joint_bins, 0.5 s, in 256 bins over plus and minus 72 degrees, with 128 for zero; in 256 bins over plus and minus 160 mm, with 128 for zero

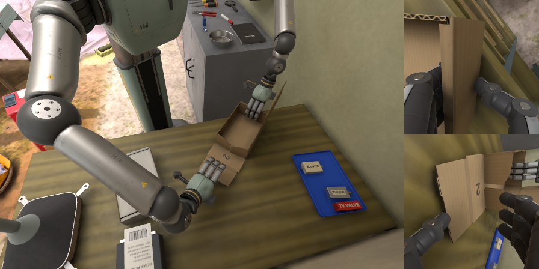R joints 78 36 -108 59 -43 60 24, 587 -148 63, -20 82 -53, -12 52 85, 62, tips 0 -37 145, 23 43 147, 0 43 147, -23 43 147. L joints 91 56 -119 107 -42 5 61, 498 213 25, 9 -40 -91, -22 89 -41, 3, tips 0 10 142, 23 -11 146, 0 -11 146, -23 -11 146. Torso joints 741. Base. Camera 732 -359 674, -40 40 -82, 69 73 2

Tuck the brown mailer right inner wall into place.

128 127 128 127 128 129 128 142 128 126 128 128 128 128 128 128 128 128 128 128 122 136 129 126 140 137 119 0 128 129 128 128 129 127 128 129 127 128 129 128 128 128 128 128
